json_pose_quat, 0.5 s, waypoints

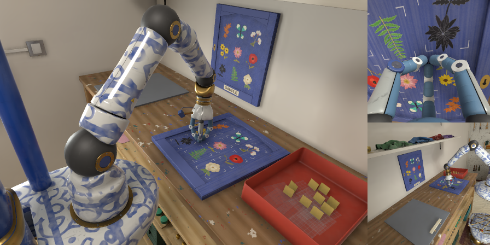R 499 122 30, -11 -11 -99, 67 73 -16, 6, tips 0 -12 146, 10 5 146, -9 5 146. Base. Camera -29 -462 593, 51 68 -53, 81 -59 3
{"arm": {"position": [0.499, 0.122, 0.030], "rotation": [0.031, -0.362, -0.929, 0.073], "gripper": 0.006, "thumb": [0.000, -0.012, 0.146], "index": [0.010, 0.005, 0.146], "middle": [-0.009, 0.005, 0.146]}, "base": [0.000, 0.000, 0.000]}

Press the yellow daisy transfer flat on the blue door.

{"arm": {"position": [0.505, 0.120, 0.025], "rotation": [0.032, -0.362, -0.929, 0.074], "gripper": 0.008, "thumb": [0.000, -0.012, 0.147], "index": [0.010, 0.006, 0.147], "middle": [-0.010, 0.006, 0.147]}}
